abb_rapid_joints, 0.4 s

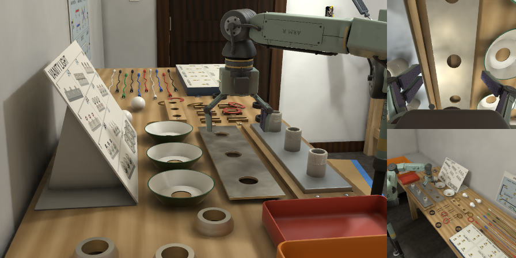R joints -62 109 81 108 69 92 52, 679 37 924, -1 0 -100, 98 -18 -1, 120. Torso joints 603. Base. Camera 1038 976 1253, -25 -92 -31, -97 26 1
MoveAbsJ [-62.0,109.3,81.2,108.1,68.7,92.3,52.3], vmax, fine, tool0;
g_MoveTo 119.9;
Set_torso [602.7];
Set_base [0.0,0.0,0.0];

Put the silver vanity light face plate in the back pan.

MoveAbsJ [-62.1,107.9,83.4,108.7,71.1,90.0,49.9], vmax, fine, tool0;
